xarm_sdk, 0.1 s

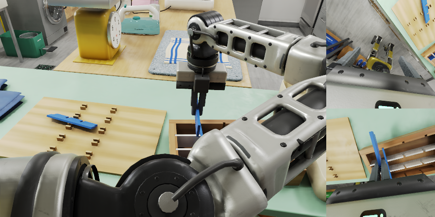R 429 -355 119, 1 0 -100, -17 -99 0, 5. L 260 170 356, 0 0 -100, 29 -96 0, 110. Camera -95 -202 505, 81 -10 -58, -12 -99 1
right.set_servo_cartesian([429.4, -354.9, 118.9, 180.0, -0.3, -9.8])
right.set_gripper_position(40)
left.set_servo_cartesian([259.9, 169.5, 355.6, 179.7, 0.1, 17.0])
left.set_gripper_position(850)

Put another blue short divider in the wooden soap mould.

right.set_servo_cartesian([398.3, -395.5, 115.9, 180.0, -0.3, -7.8])
right.set_gripper_position(1)
left.set_servo_cartesian([259.9, 169.4, 355.5, 179.8, 0.0, 17.0])
